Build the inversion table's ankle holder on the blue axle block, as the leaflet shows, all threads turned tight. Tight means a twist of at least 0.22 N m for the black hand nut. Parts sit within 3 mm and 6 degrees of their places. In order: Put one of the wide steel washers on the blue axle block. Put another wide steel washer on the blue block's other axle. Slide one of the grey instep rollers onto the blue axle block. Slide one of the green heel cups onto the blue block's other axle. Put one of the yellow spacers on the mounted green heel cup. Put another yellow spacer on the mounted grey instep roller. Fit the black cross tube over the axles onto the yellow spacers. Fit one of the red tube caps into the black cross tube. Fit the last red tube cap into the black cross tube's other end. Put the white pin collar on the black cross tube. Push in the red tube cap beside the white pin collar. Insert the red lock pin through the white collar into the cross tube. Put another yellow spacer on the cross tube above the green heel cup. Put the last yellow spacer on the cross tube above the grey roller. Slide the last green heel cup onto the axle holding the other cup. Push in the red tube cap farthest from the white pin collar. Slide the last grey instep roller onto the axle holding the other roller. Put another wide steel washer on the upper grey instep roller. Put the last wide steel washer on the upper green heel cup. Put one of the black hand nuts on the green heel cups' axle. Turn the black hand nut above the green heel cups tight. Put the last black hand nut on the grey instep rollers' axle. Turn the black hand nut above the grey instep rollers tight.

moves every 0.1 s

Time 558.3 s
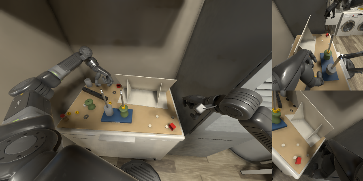C544 R566602316500600500483500599026t516518607i517575608m506543574r490540566l479539560e622585241 L445602361495585447403483483020t517478607i517428608m506456574r490460566l478461559e395566315 E523544

L483549503501514498500
L491551503503511498500
L498552504504509497500
L503552505506505495500
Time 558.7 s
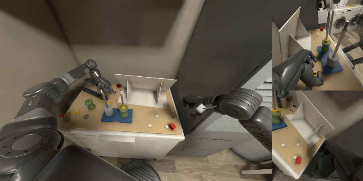C544 R566602316500600500483500599026t516518607i517575608m506543574r490540566l479539560e622585241 L442624363491587451401488498020t517478607i517428608m506456574r490460566l478461559e399573316 E523544

L506551506507500494500
L505548507508496494500
L504543507508495494500e504515497
L502533506506495495500e503510497
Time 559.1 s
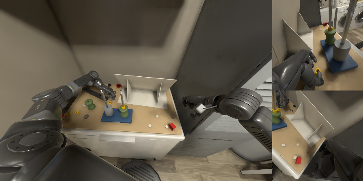C544 R566602316500600500483500599026t516518607i517575608m506543574r490540566l479539560e622585241 L444644367501592460400497492020t517478607i517428608m506456574r490460566l478461559e401581315 E523544

L502522504505496496500
L501511501503497498500
hold
hold
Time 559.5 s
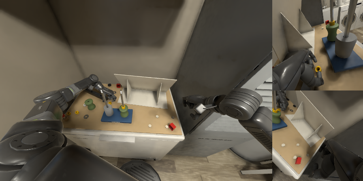C544 R566602316500600500483500599026t516518607i517575608m506543574r490540566l479539560e622585241 L444649368505593463401500489020t517478607i517428608m506456574r490460566l478461559e402583315 E523544

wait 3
L501498499
L501497499
hold
L501498499
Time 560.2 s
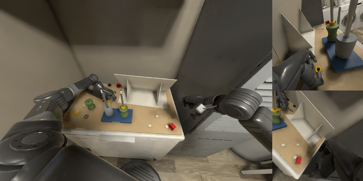C544 R566602316500600500483500599026t516518607i517575608m506543574r490540566l479539560e622585241 L444649368505593463401500489020t517478607i517428608m506456574r490460566l478461559e402583315 E523544

hold
hold
L500505499
L500511499
L500514499
